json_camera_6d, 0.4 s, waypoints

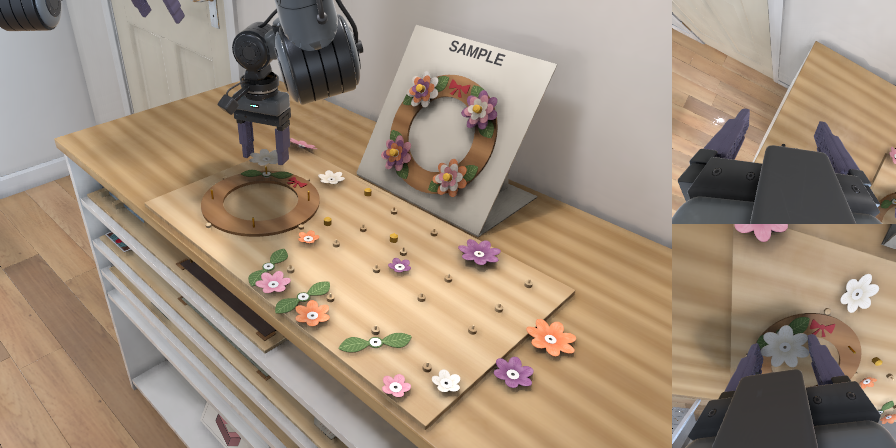R -137 -137 1155, 0 83 56, 92 22 -33, 66. L -411 -497 1402, 22 51 83, 87 28 -40, 94. Base. Camera 612, 0 -82 -57
{"right": {"position": [-0.137, -0.137, 1.155], "rotation": [0.391, -0.520, 0.759, 0.920, 0.217, -0.325], "gripper": 0.066}, "left": {"position": [-0.411, -0.497, 1.402], "rotation": [0.440, -0.813, 0.381, 0.870, 0.282, -0.404], "gripper": 0.094}, "base": [0.000, 0.000, 0.000]}

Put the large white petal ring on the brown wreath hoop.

{"right": {"position": [-0.139, -0.132, 1.165], "rotation": [0.361, -0.524, 0.771, 0.932, 0.205, -0.298], "gripper": 0.063}, "left": {"position": [-0.411, -0.497, 1.402], "rotation": [0.441, -0.813, 0.382, 0.870, 0.282, -0.404], "gripper": 0.094}, "base": [0.000, 0.000, 0.000]}
